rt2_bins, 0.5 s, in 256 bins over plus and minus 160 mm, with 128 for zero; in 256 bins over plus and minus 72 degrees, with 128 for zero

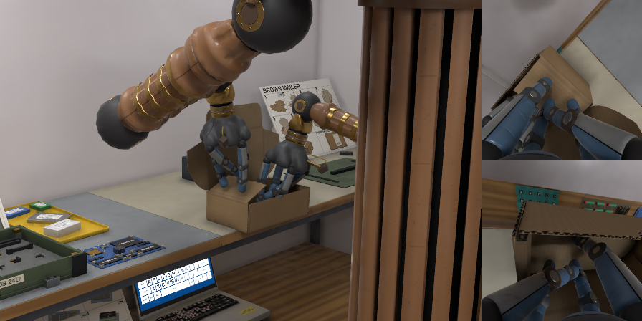R 727 -231 830, 12 28 -95, 36 88 31, 0, tips 0 26 162, 38 6 190, -1 34 190, -35 3 191. L 686 -63 925, 3 -17 -99, -21 96 -17, 0, tips 0 -29 160, 32 -5 190, -1 -33 189, -32 -4 190. Base. Camera -886 924 1412, 82 -53 -23, -54 -84 1

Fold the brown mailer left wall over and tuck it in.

0 128 128 128 128 128 128 255 128 128 128 124 127 129 128 128 128 130 128 126 132 102 96 143 132 128 255 128 129 128 128 128 128 128 127 128 127 128 128 128 128 128
